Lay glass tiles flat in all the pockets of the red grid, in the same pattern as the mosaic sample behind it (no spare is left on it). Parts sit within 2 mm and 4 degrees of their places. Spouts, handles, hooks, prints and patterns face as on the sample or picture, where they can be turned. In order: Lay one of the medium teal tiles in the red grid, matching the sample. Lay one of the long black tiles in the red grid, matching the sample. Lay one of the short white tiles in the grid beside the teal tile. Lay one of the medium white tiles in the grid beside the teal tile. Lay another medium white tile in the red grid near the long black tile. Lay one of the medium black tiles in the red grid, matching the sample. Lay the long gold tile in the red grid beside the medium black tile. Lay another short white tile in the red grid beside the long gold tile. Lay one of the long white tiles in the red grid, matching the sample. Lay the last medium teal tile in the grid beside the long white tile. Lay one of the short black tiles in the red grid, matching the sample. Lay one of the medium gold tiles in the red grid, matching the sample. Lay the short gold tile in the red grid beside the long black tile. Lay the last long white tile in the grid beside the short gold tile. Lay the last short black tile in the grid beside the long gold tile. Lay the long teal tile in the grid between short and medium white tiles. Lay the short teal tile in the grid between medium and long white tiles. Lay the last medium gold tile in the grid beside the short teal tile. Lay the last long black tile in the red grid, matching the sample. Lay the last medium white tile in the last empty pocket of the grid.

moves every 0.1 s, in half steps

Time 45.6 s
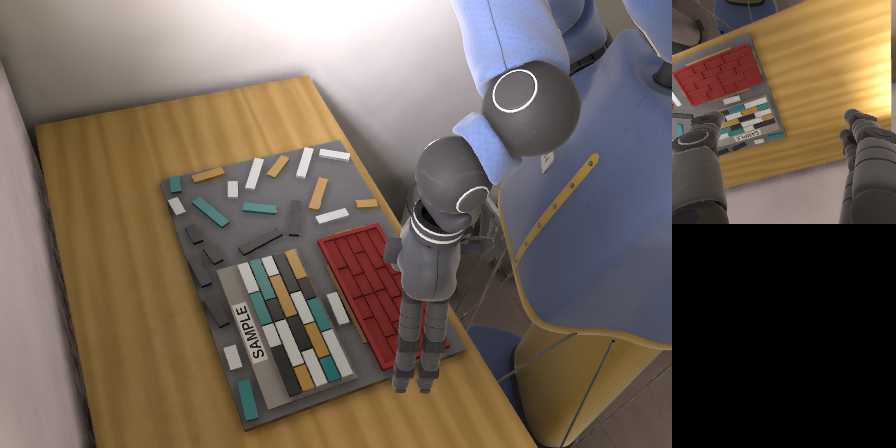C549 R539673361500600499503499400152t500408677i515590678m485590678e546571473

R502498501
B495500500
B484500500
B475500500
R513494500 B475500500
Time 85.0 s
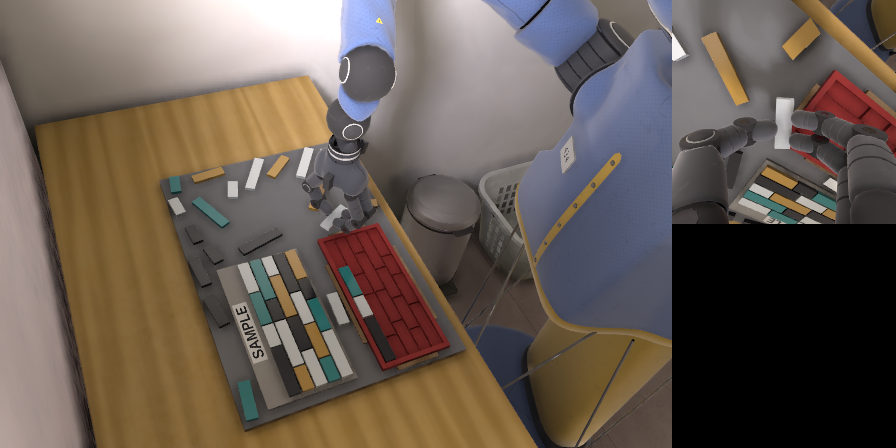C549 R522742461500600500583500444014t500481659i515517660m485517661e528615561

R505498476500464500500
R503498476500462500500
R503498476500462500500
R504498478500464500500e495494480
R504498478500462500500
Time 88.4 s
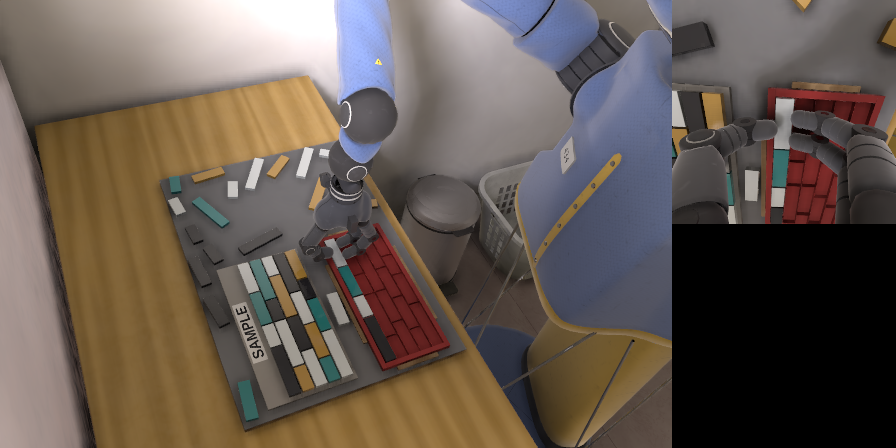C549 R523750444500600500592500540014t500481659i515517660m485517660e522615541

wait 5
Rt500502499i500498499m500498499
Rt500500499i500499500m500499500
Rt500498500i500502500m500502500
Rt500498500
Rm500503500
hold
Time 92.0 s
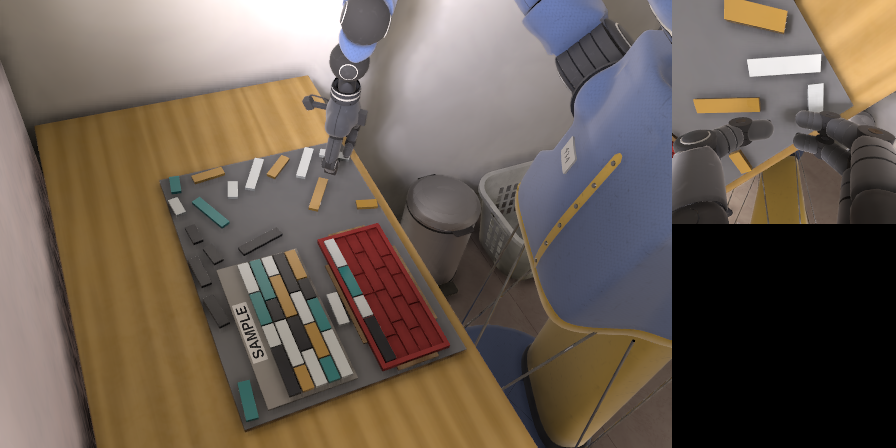C549 R523744505500600500530500595024t500476659i515523660m485523660e554615599

R501502554500478500500
R504498501500498500500
R502498501
hold
hold
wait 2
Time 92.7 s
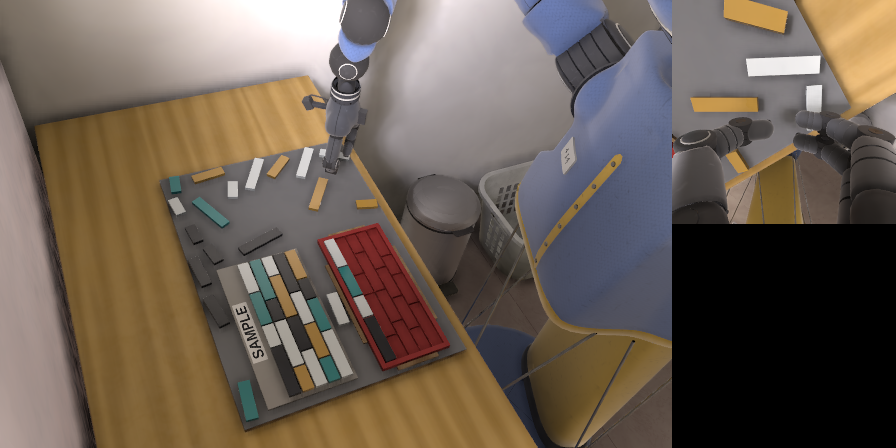C549 R523744506500600500528500596024t500476659i515523660m485523660e555615600

R502498499e500486492
Re502476486
Re503474484
R502496494
hold
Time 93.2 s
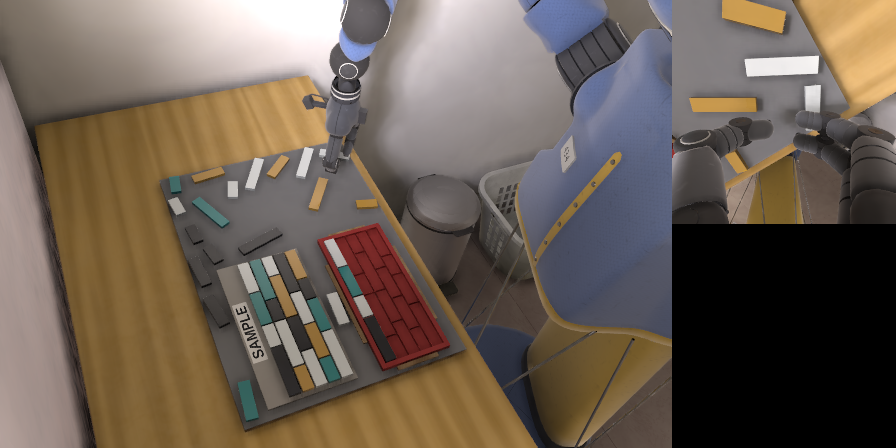C549 R523744506500600500528500596024t500476659i515523660m485523660e555609597

hold
hold
Rt500499500i500501500m500501500
hold
hold
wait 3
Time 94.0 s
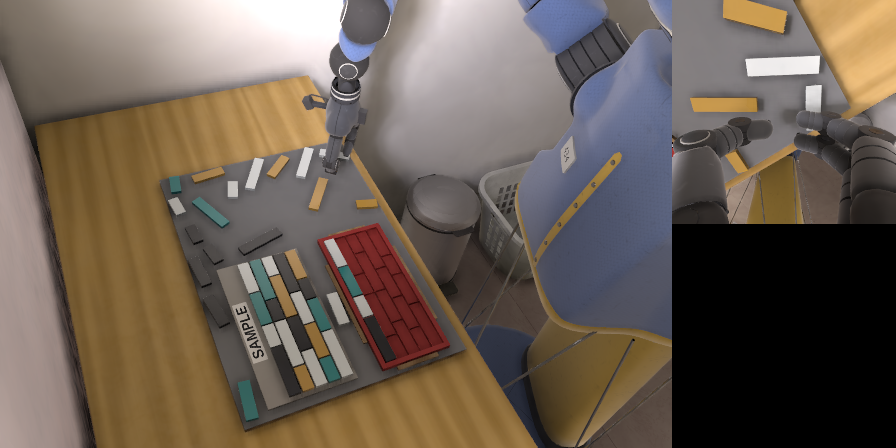C549 R523744506500600500528500596026t500475659i515523661m485523661e555610597

R502498501500498500500t500501500i500499500m500499500
R500506527500488500500e513540541
R500514556500478500500e530564569
R500516556500480500500
R499500504500498500500
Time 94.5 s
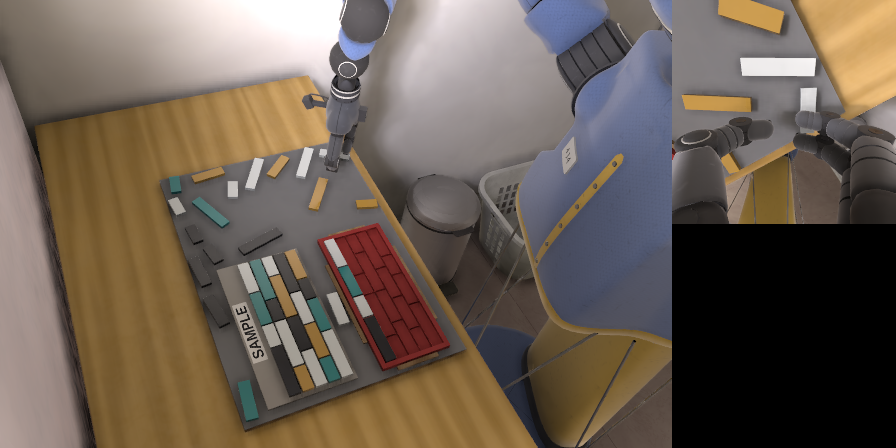C549 R523745508500600500523500597024t500476659i515523660m485523660e556613601

hold
R499498502500498500500
hold
hold
R502498499e500492494
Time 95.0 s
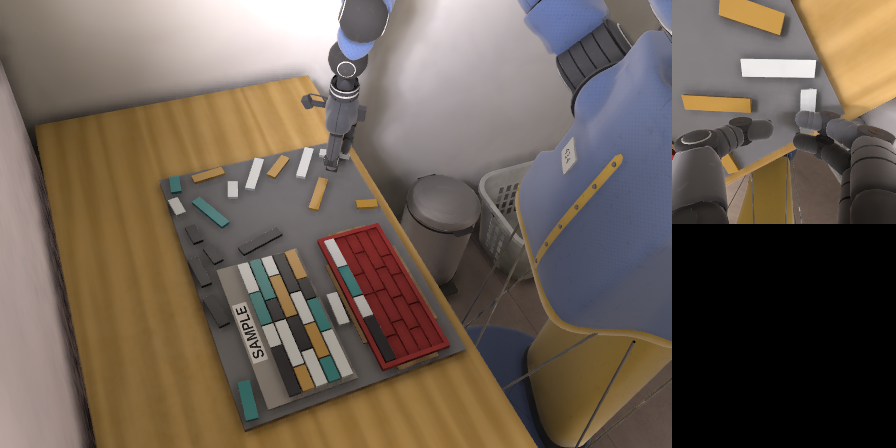C549 R523745508501600500522500597024t500476659i515523660m485523660e557613601

Re500480487
Re501474484
R501496498e503472484
Re498502499
R504496495
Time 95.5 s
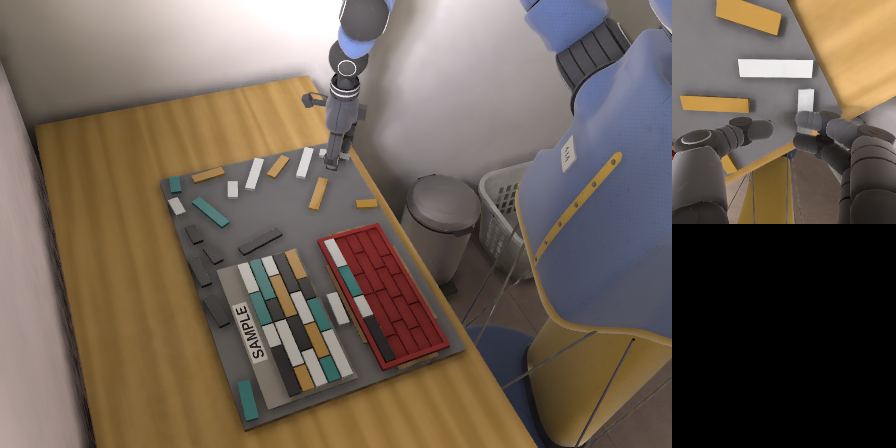C549 R523745509500600500523500597024t500476659i515522660m485523660e557610599

R503498497
R500498500
hold
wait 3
Rt500497500i500502500m500502500
hold
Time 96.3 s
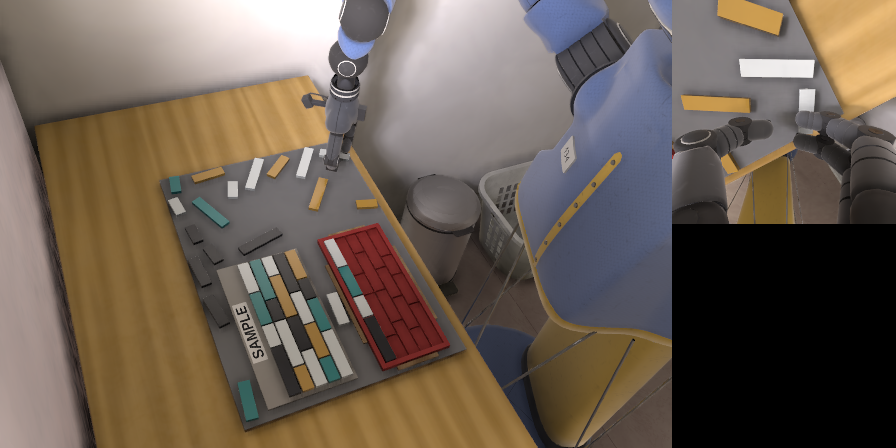C549 R523745509501600500523500597026t500475659i515523660m485523660e557611600

hold
hold
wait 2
R501500504500498500500t500502499i500499499m500499499e504516516
R500506527500490500500t500504499i500497499m500497499e512548543
R501514546500486500500t500502500i500499500m500499500e524556559
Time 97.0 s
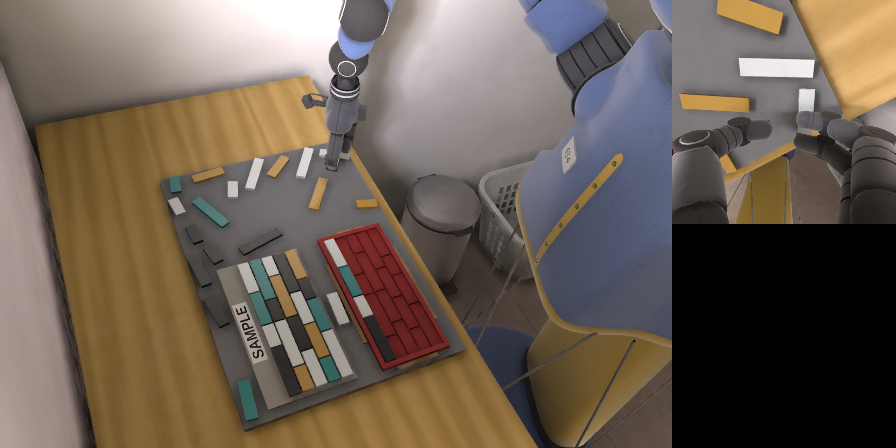C549 R523745509501600500522500598025t500476658i515523660m485523660e557612601

R499498502500500500500t500502499i500498499m500498499
Rt500503499i500497499m500497499
Rt500504499
Rt500503499
Ri500498500m500498500
Re499494496
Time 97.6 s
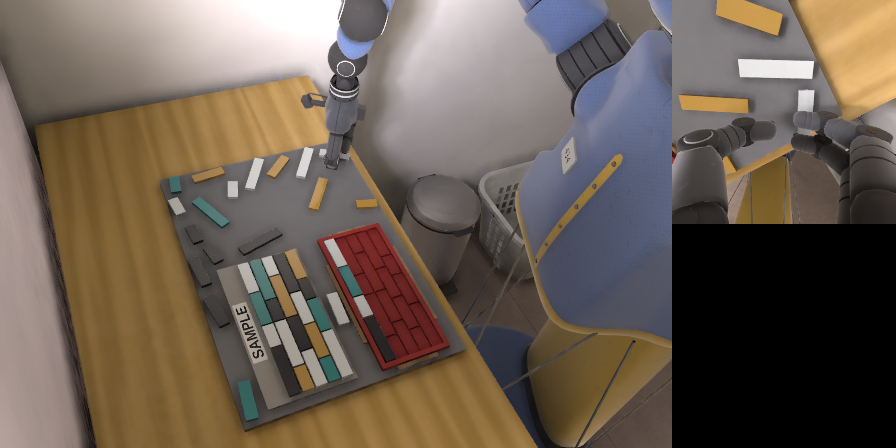C549 R523745509501600500522499598018t500480657i515520659m485520659e557612601

Re501482488
hold
hold
R501500517500494500500t500496502i500503501m500503501e507526525
R502504536500488500500i500504501m500504501e516548544
R501498502500500500500
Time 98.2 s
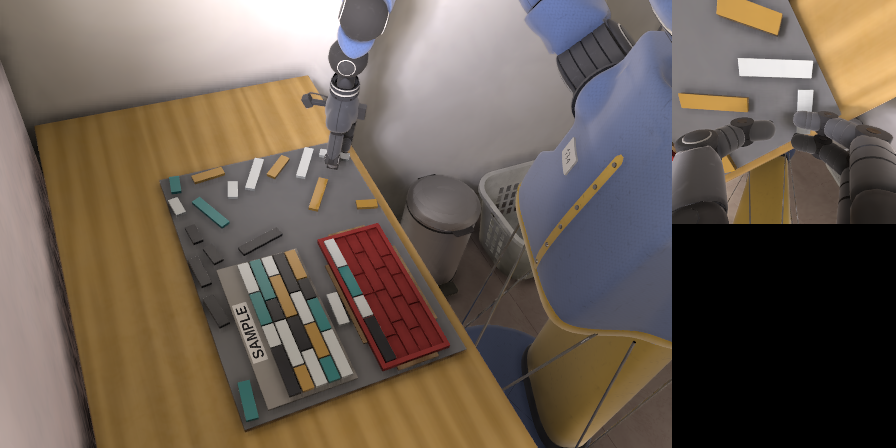C549 R523745509501600501521499598021t500477658i515521660m485521660e558613602

hold
hold
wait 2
R502498501
Re499486489
Re501474484
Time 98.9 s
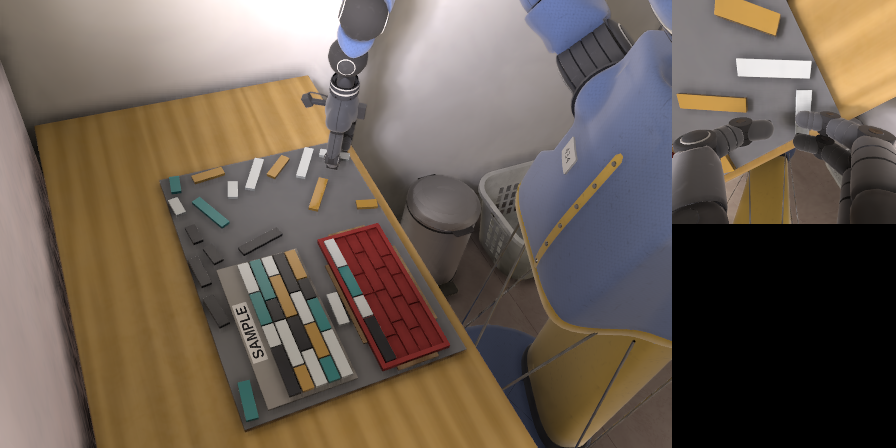C549 R523745510501600500521500598024t500476659i515522660m485523660e558612601

Re496504499
hold
R501498498t500498500i500502500m500502500
hold
hold
hold
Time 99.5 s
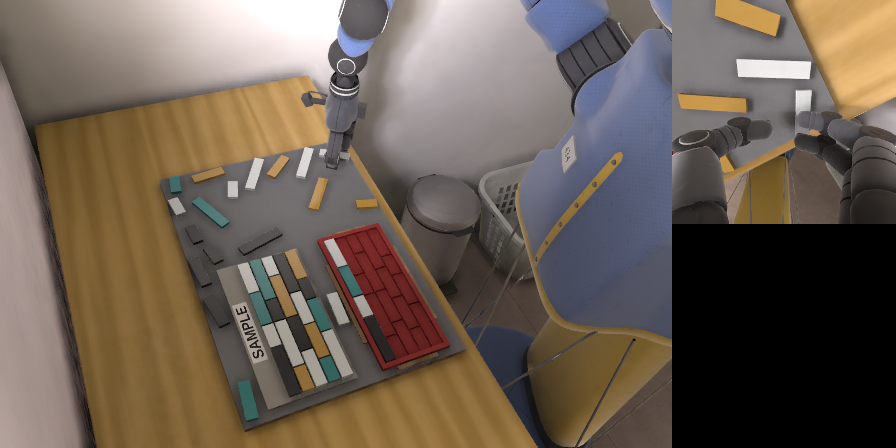C549 R523744510501600500521499598027t500475658i515524660m485524660e557610600

hold
R502498501t500501500i500499500m500499500
R502500513500494500500t500502500e509528528
R502504530500490500500t500504499i500498499m500498499e516548546
R502498501500500500500t500501500i500499500m500499500
Rt500502499i500498499m500498499
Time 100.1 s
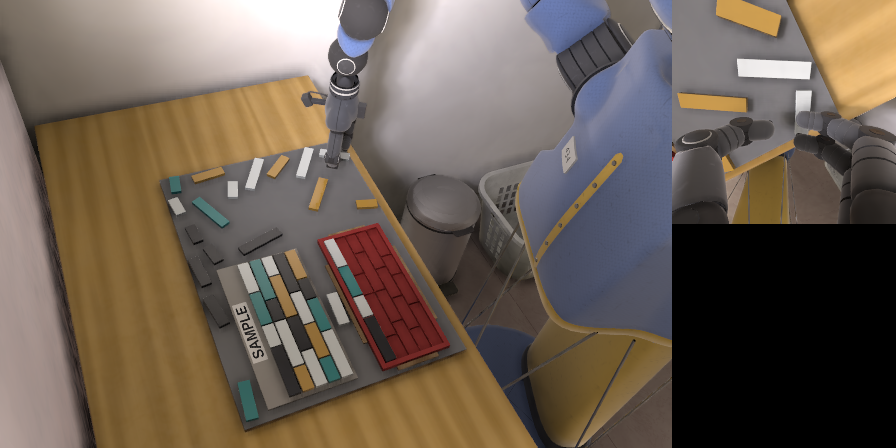C549 R523744510501600501520499598023t500477658i515523660m485523660e558611601

Rt500503499i500497499m500497499
hold
hold
Ri500498500m500498500
R502498499e500486492
Re503474484
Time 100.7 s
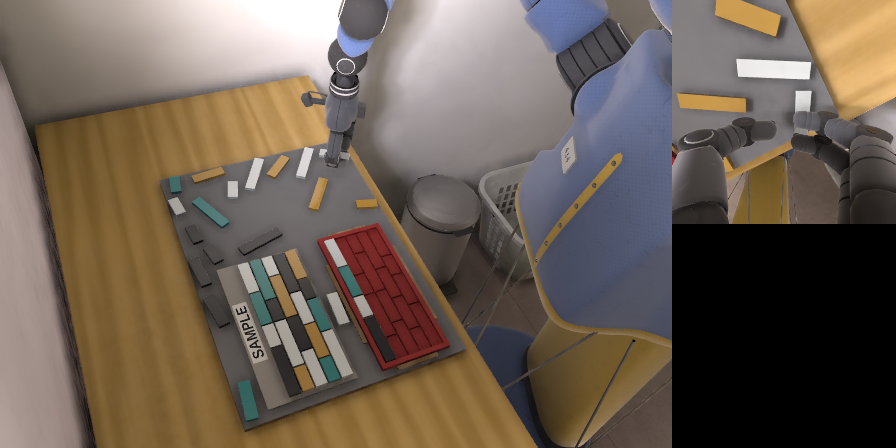C549 R523745510501600500520499598017t500480657i515519659m485520659e558610600

Re503474484
hold
hold
hold
hold
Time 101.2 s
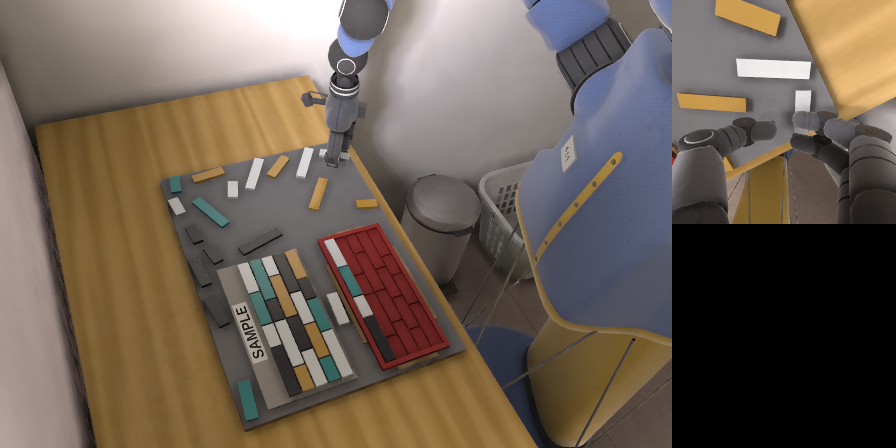C549 R523745510501600501520499598016t500480657i515519659m485519659e558606598

Rt500495501i500504501m500504501
hold
Rt500496501
hold
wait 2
R502498501
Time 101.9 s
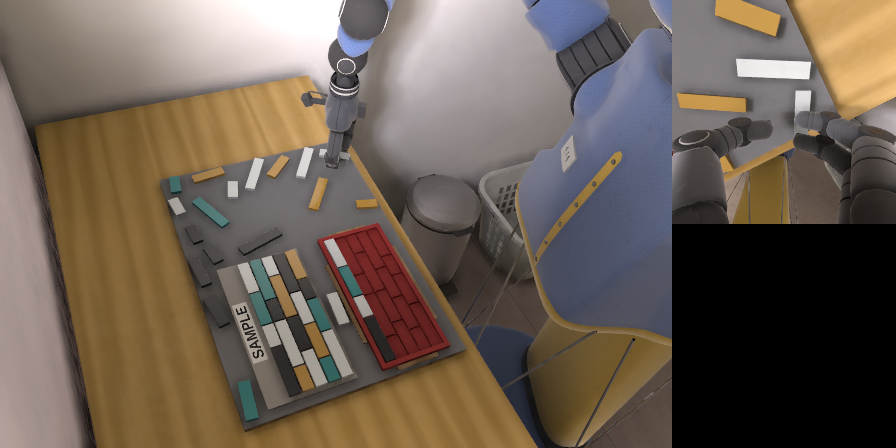C549 R523745510501600500520499598025t500476658i515523660m485523660e558606598

R501506517500494500500e508532531
R501514534500490500500e514556552
R500514535500490500500e515558550
R499498504500500500500
hold
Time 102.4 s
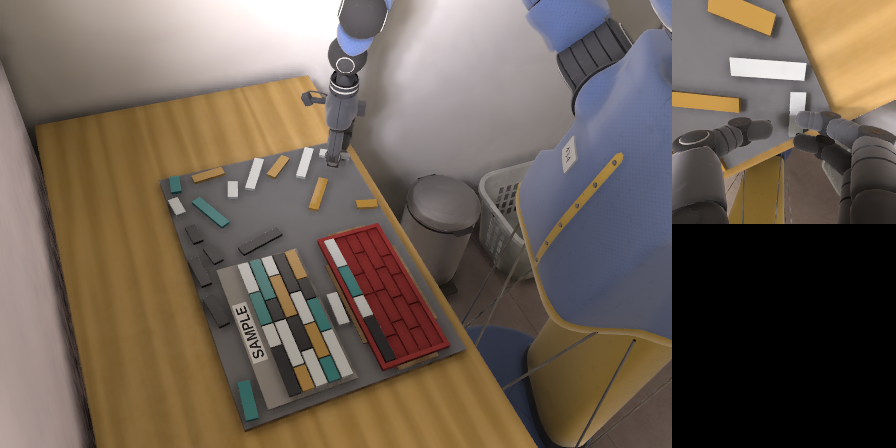C549 R523745512501600500517499599025t500475658i515523660m485523660e559610601

R502498501
hold
hold
hold
Re500484487
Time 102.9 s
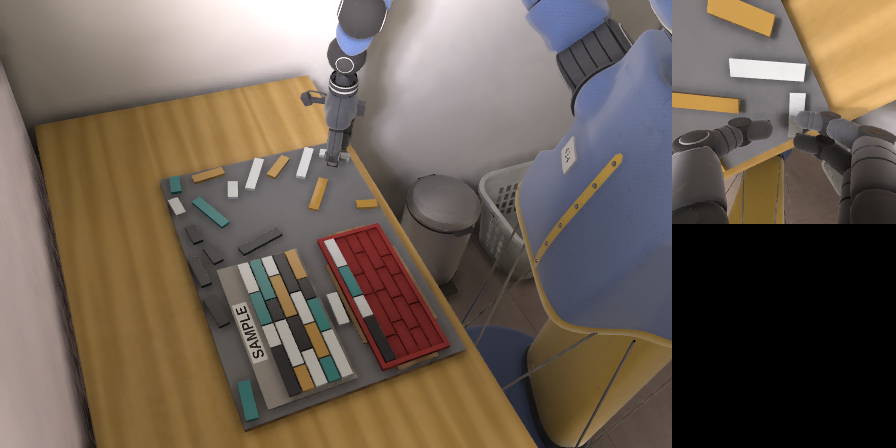C549 R523746513501600500517499598025t500475658i515523660m485523660e560610602

Re501474482
hold
hold
R502500509500498500500e502516513
R503502520500494500500e507528525
R501498502500500500500
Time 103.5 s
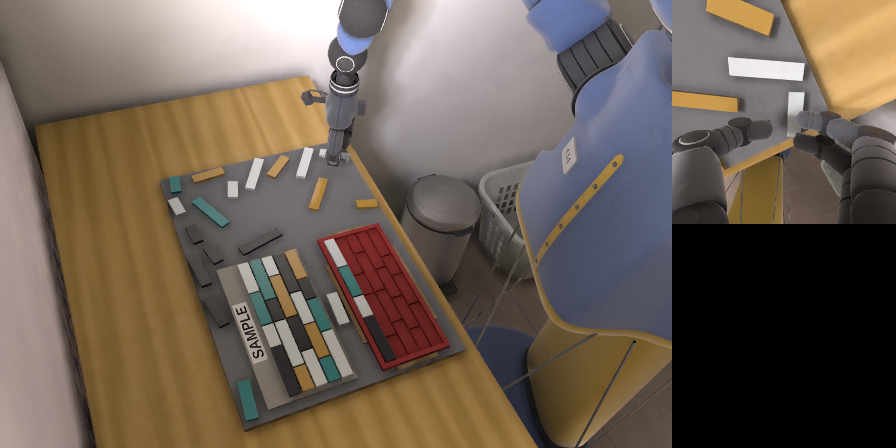C549 R523745513501600501517499599025t500475658i515523660m485523660e560610603

hold
R500498500
hold
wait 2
Re498490491
Re500478485
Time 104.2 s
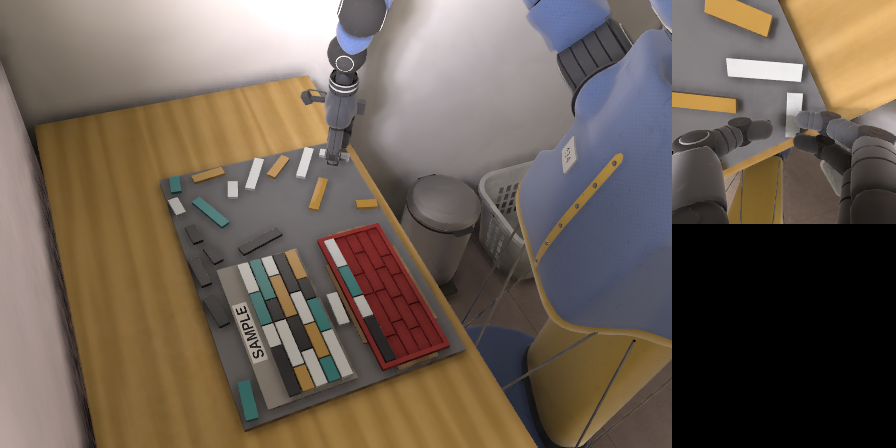C549 R523745514501600500517499599025t500475658i515523660m485523660e560609602

Re501474482
hold
hold
hold
hold
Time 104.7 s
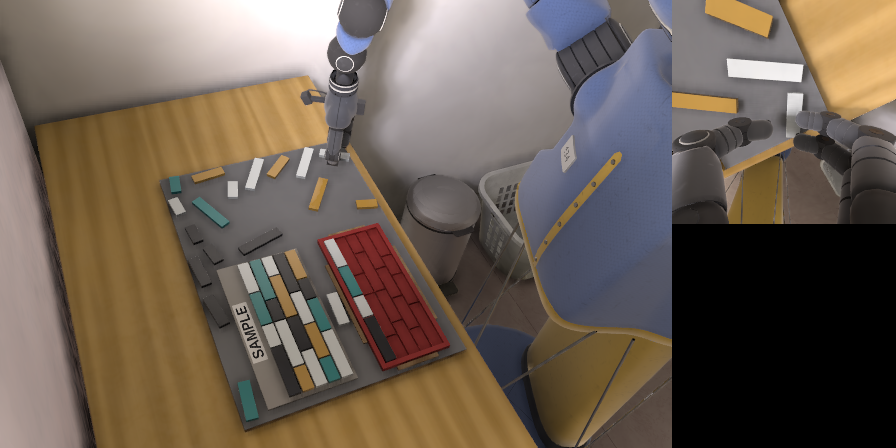C549 R523745513501600501517499599025t500475658i515523660m485523660e560605599

hold
B498504500
B494515500
B489529500
B484541500
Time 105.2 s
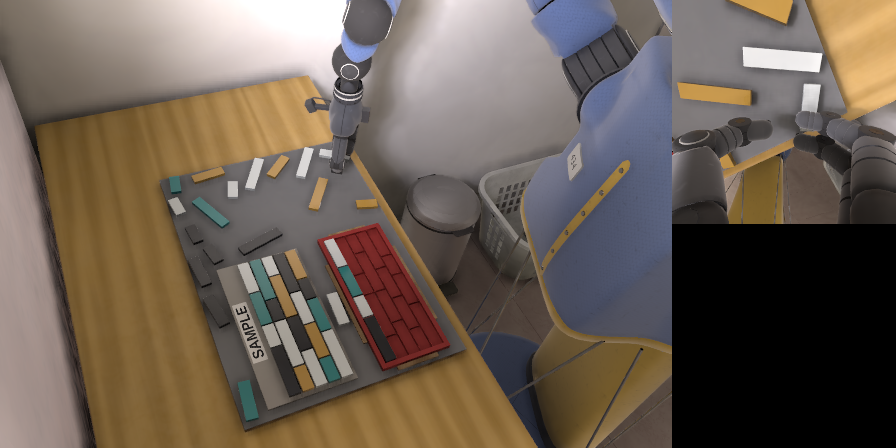C549 R526746505501600500517500599025t500475658i515523660m485523660e563605592

B481548500
B480551500
B480550499
B483543499
B487533500
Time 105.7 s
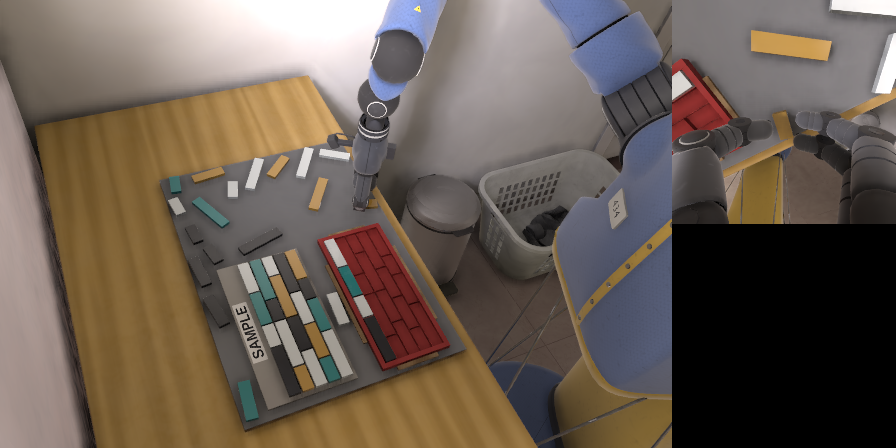C549 R537745481501600501517499599025t500475658i515523660m485523660e574605567

B492520501
hold
hold
hold
hold
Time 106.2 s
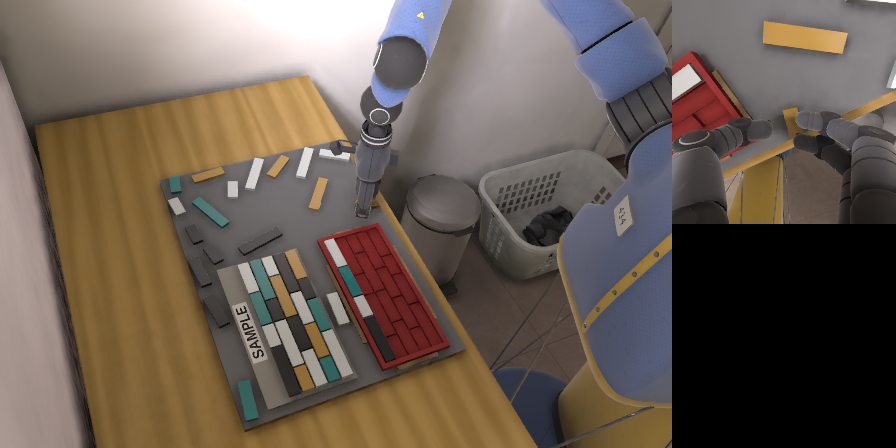C549 R538746477501600500517500599025t500475658i515523660m485523660e576606563

hold
R497496510e507528527
R489500530e514556552
R482504555e527578572
R472502573500498500500e538566569
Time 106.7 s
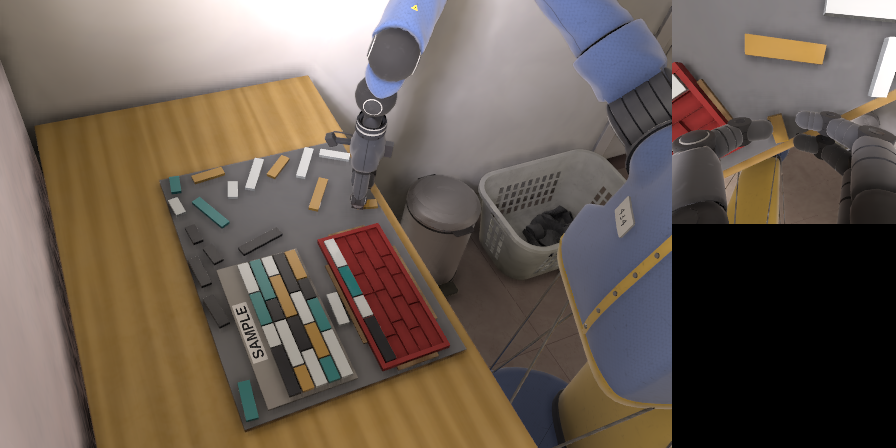C549 R536746483501600500517500599025t500475658i515523660m485523660e579615571

R469500587t500501500e549544562
R465500592502496501500e551528554
R465500592e549526548
R467500586501498502500e545524540
R473500571501498502500
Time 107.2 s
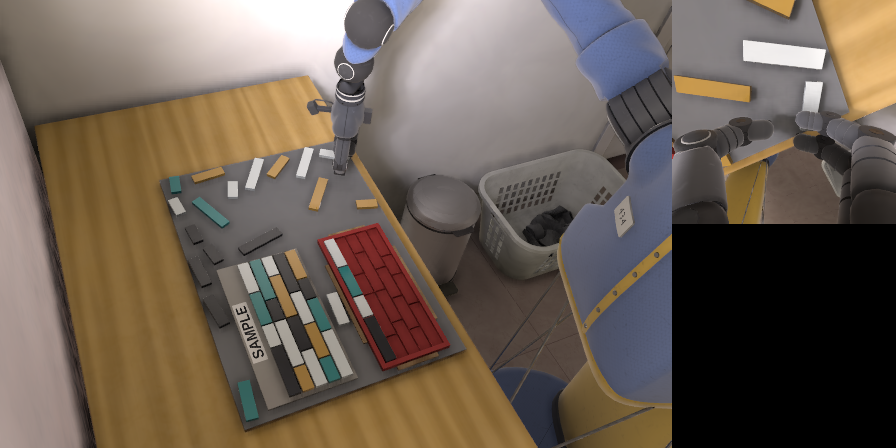C549 R526747510501600499514500599024t500476658i515523660m485523660e592624585

R480500555
R489498532
R494496515
R499496504
hold
hold
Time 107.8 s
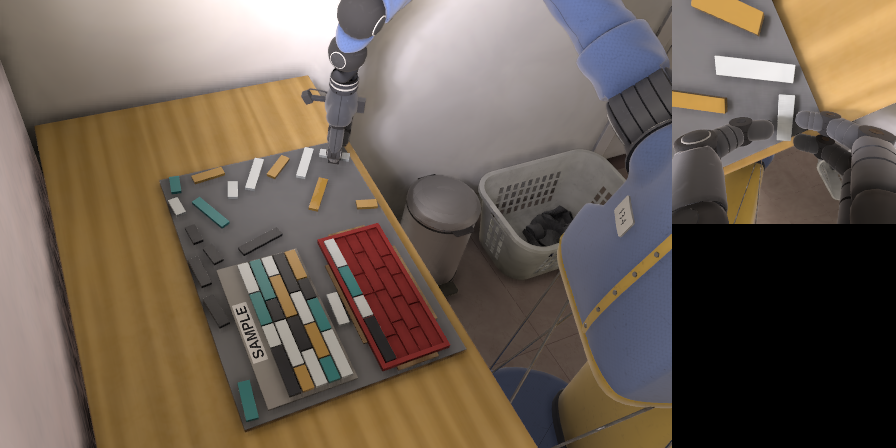C549 R523747517501600500513500599024t500476658i515523660m485523660e596626588

hold
hold
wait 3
R500506500
R499516502500498500500
R499516502
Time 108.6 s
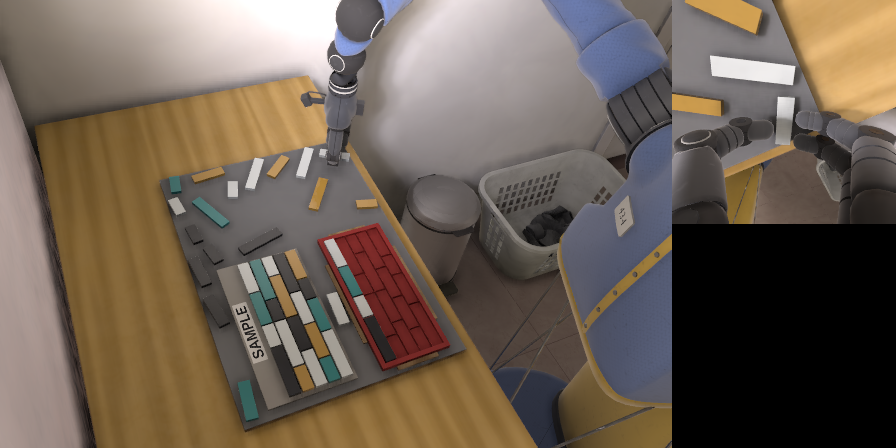C549 R523750517501600500512500599024t500476658i515523660m485523660e595627588

R502512501t500504500i500496500m500496500e498520506
R502506499e498520506
R502502499t500504500i500496500m500496500
Rt500503500i500496500m500496500
Rt500503500i500496500m500496500
Rt500503500i500496500m500496500
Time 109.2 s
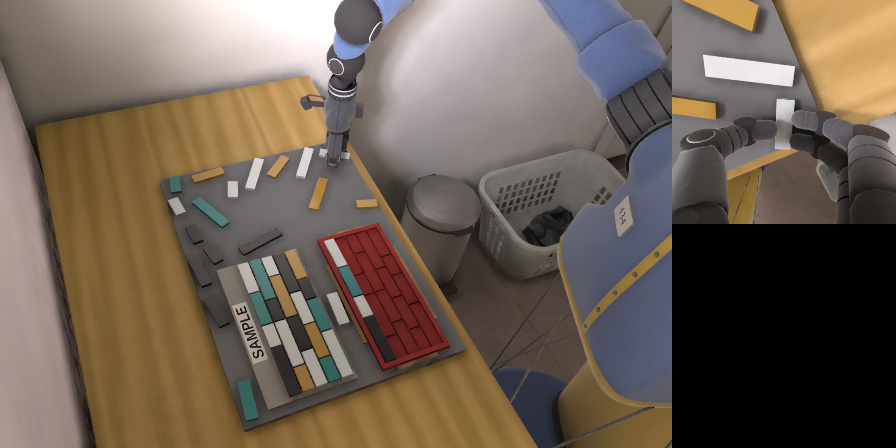C549 R523752518501600500512500599014t500481659i515518660m485518660e595629589

Rt500500499i500500499m500500499
Rt500502498i500498499m500499499
R502490499t500503497i500498498m500498498
R504480495
R505470483500504500500t500504498i500496499m500496499
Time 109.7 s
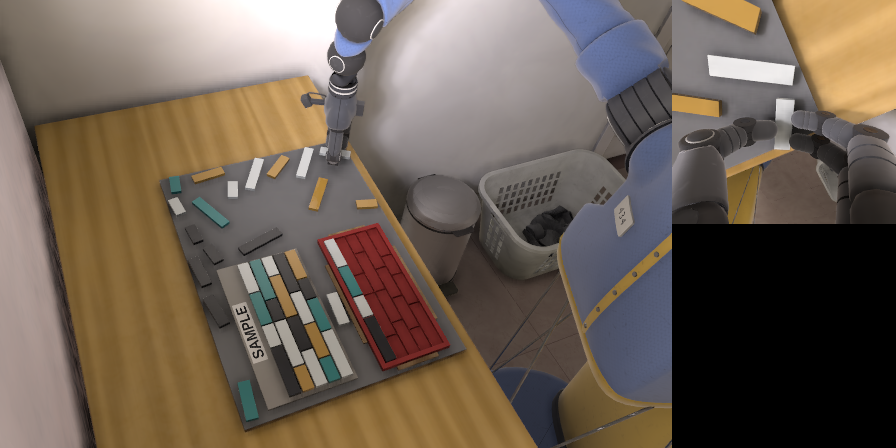C549 R523750518501600500512500599014t500481658i515518660m485518660e595629589

R510464467500508500500
R516466444502514501500
R522472425502518501500e469474470
R527480408500522500500e459474463
R529486400500524500500e452478457
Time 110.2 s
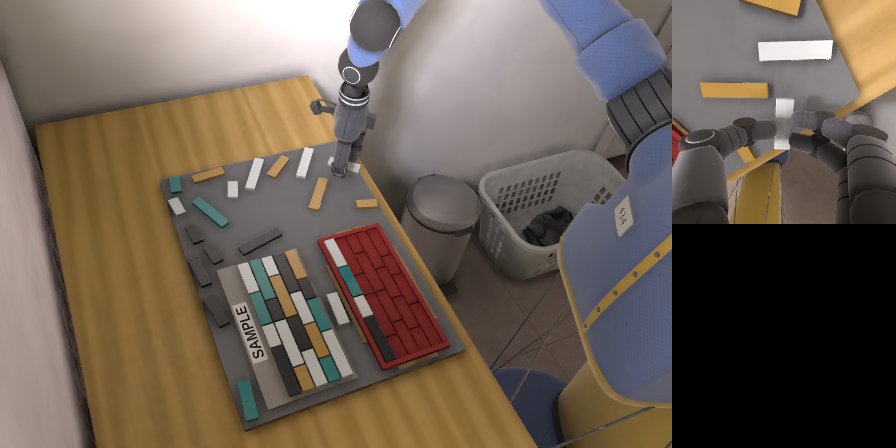C549 R528743499500600501529499596014t500481658i515517660m485517660e588622582

R532494399498526499500e448484451
R532498399498526499500e446484449
R530498396498526499500e443484444
R530498396498524499500e443486440
R532498397498524499500e442488435
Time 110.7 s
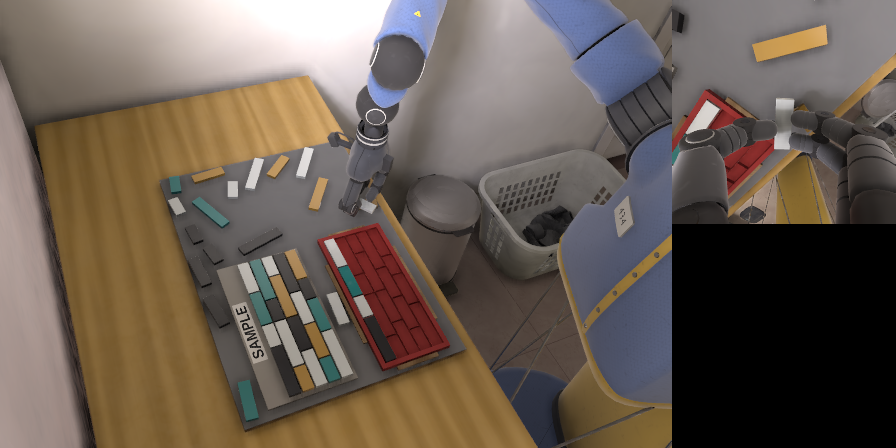C549 R536742471500600501551499586014t500481659i515517660m485517660e572615565

R530496398498526499500e444490434
R530498398498526499500e444492427
R530498396498526499500e444492421
R530498396498524499500e447492418
R532498397500524500500e448494414
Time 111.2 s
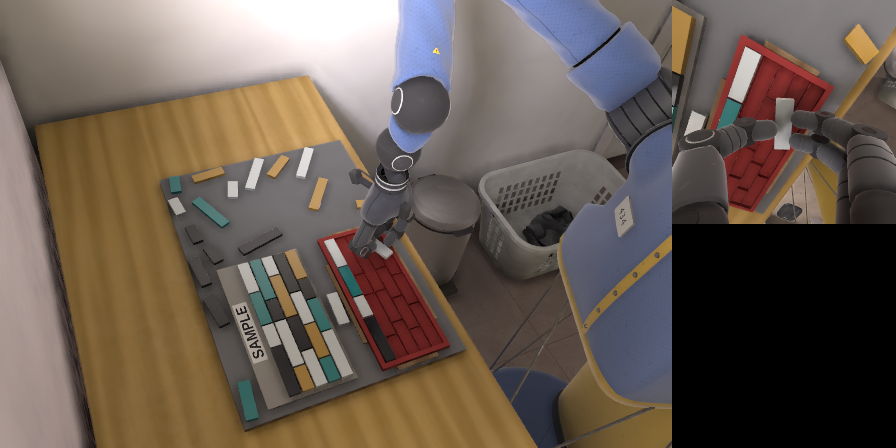C549 R543742446500600501568499573014t500481659i515517660m485517660e556611542

R530498398500526500500e451498411
R530498398498526499500e457498412
R530500398498526499500e458502409
R530504398499524502500e459506405
R529508402499524502500e463510406
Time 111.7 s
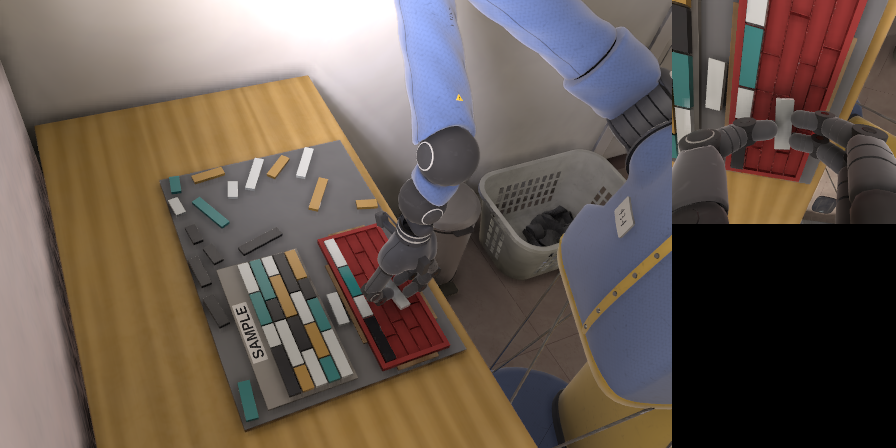C549 R551744415500600501585499553014t500481659i515517660m485517660e543609513

R526512410498522499500e469514414
R523514428498518499500
R518514445498514499500
R513510464498508499500
R508506481500504500500
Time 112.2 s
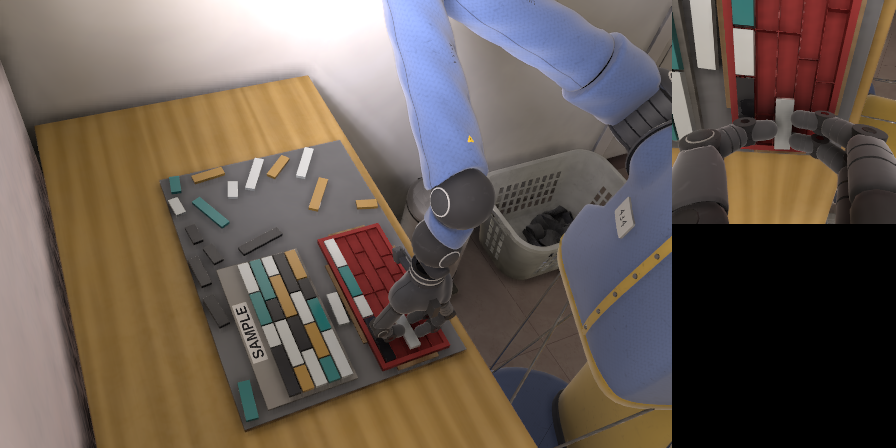C549 R556747400501600501591499541014t500481659i515517660m485517660e536612494

R504502493
R501498496
R501498498498500501500
hold
R502498499500500500500
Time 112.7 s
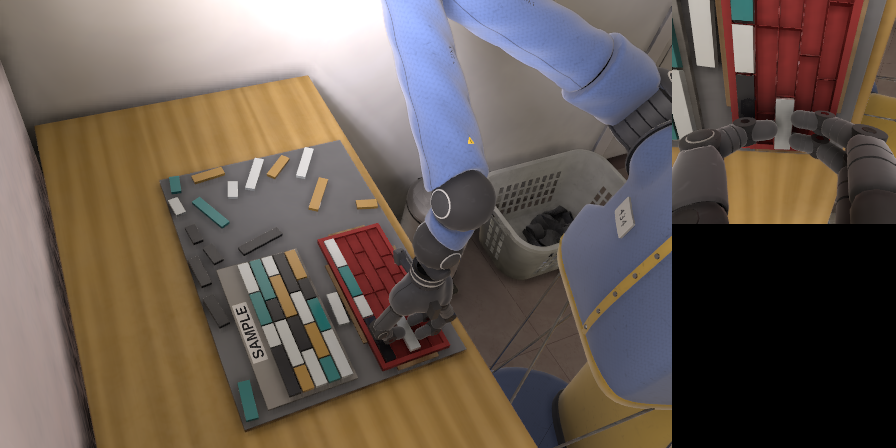C549 R556748399500600500592500540014t500481659i515517660m485517660e536613494

hold
hold
hold
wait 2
R502502499
R503506497
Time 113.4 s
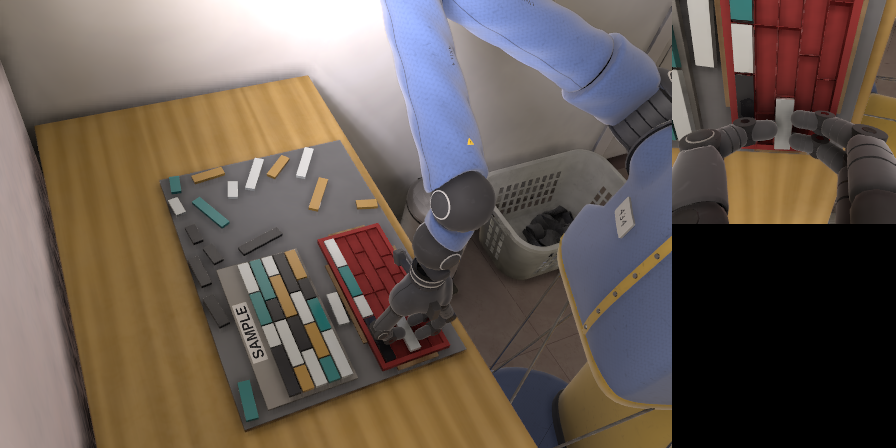C549 R556748399500600500592500540014t500481659i515517660m485517660e536613493

R503506497
R502506499
R502506499
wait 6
Rt500502499i500498499m500498499
Rt500499500i500499500m500499500
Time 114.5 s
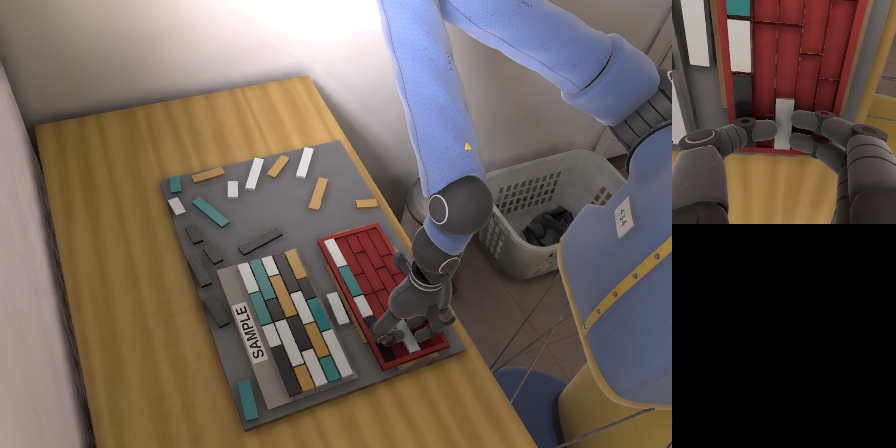C549 R556750399500600500592500540014t500481659i515517660m485517660e535615493

Rt500498500i500502500m500502500
Rt500498500
Ri500503500m500503500
hold
R501494498t500499500i500502500m500502500
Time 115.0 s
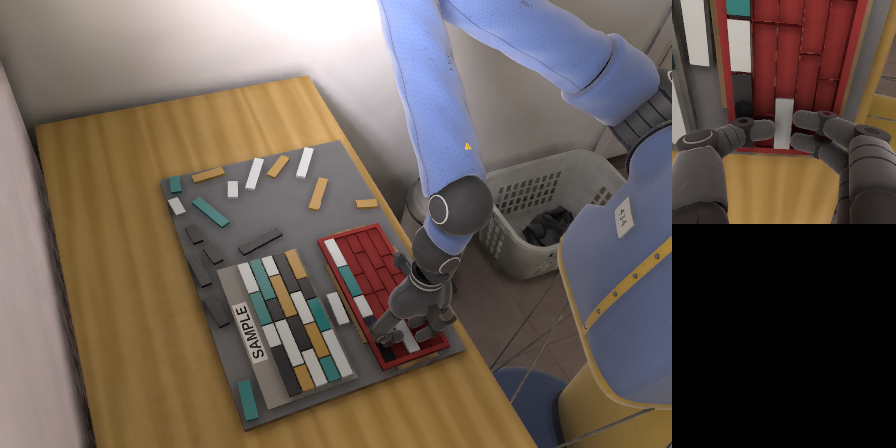C549 R556750399501600500592499540019t500478659i515520660m485520660e535615493

R501486498
R494476498
R481468501e514476517
R457470504500498500500
R433480508500496500500
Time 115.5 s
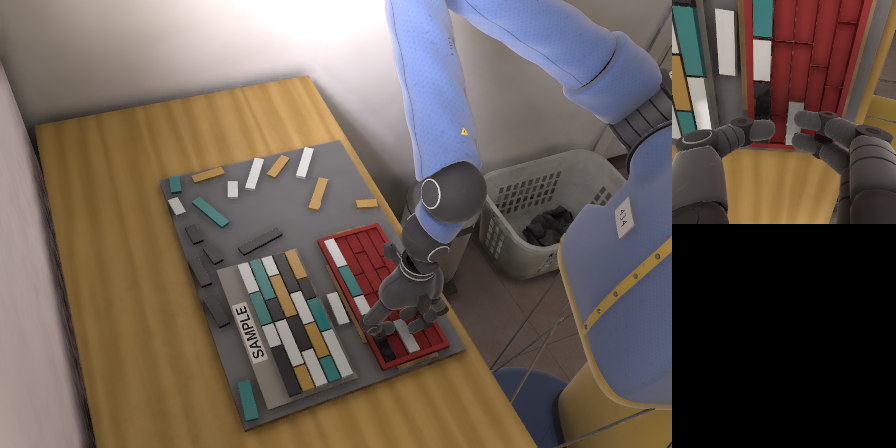C549 R549744400501600500591499541020t500478659i515521660m485521660e538610496

R414490510500496500500
R403494511502494501500e501506519
R397498512501494502500e501502517
R395498511499494502500e499506510
R394498513499494502500e498510508
